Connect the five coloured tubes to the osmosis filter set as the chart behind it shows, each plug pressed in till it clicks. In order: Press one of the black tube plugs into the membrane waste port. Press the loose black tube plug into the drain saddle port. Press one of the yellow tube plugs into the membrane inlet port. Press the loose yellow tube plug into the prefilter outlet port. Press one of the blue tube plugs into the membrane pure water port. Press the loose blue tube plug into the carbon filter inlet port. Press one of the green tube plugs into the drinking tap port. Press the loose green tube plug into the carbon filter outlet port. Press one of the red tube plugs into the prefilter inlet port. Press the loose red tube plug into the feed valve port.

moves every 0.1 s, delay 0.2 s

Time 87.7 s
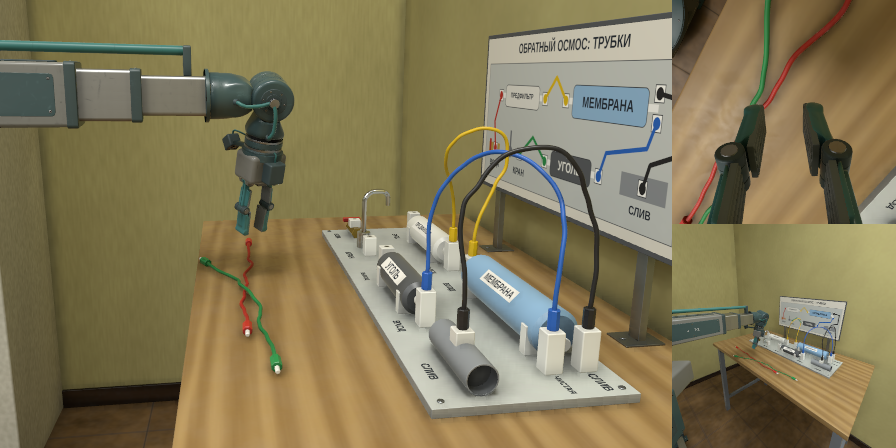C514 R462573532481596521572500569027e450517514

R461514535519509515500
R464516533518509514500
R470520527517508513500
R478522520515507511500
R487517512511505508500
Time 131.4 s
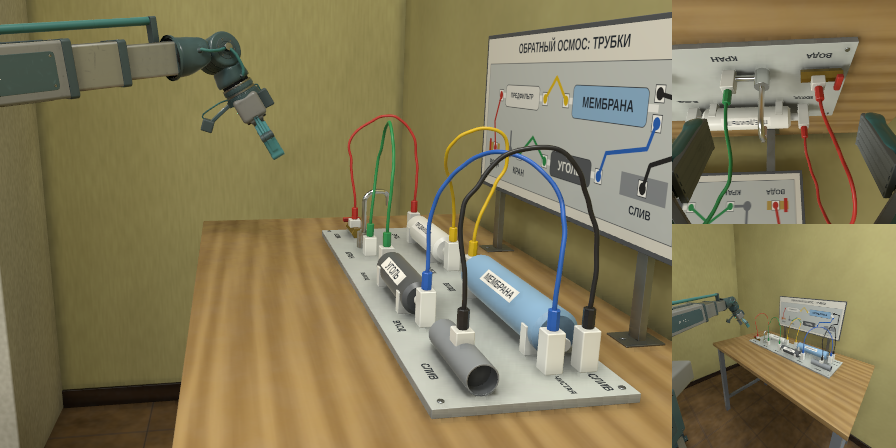C514 R471548585549587508484500599096e424502564

hold
hold
hold
hold
hold
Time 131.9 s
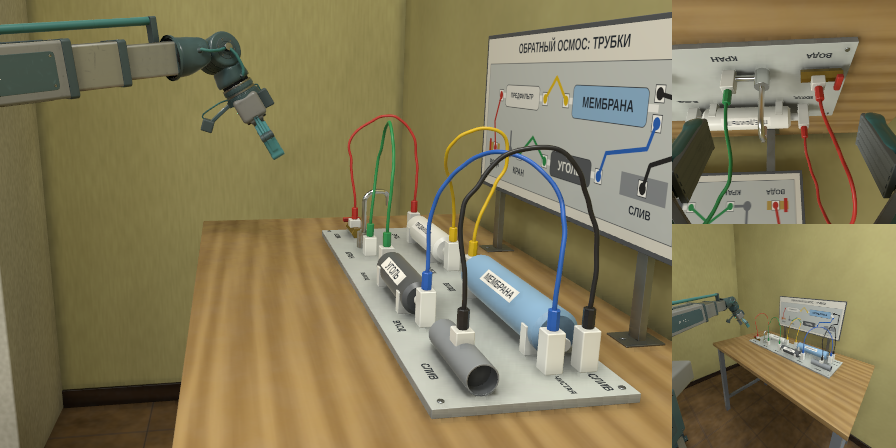C514 R471548585549587508484500599096e424502564

done
